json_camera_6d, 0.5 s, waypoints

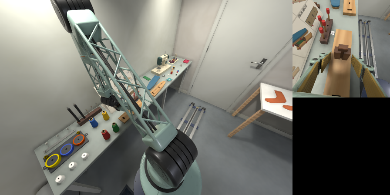R -148 106 1018, 35 27 90, 79 43 -43, 78. Base. Camera 850, 0 -71 -70
{"arm": {"position": [-0.148, 0.106, 1.018], "rotation": [0.507, -0.860, 0.061, 0.790, 0.434, -0.433], "gripper": 0.078}, "base": [0.000, 0.000, 0.000]}

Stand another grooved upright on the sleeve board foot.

{"arm": {"position": [-0.173, 0.085, 0.954], "rotation": [0.586, -0.810, 0.011, 0.733, 0.525, -0.432], "gripper": 0.078}, "base": [0.000, 0.000, 0.000]}
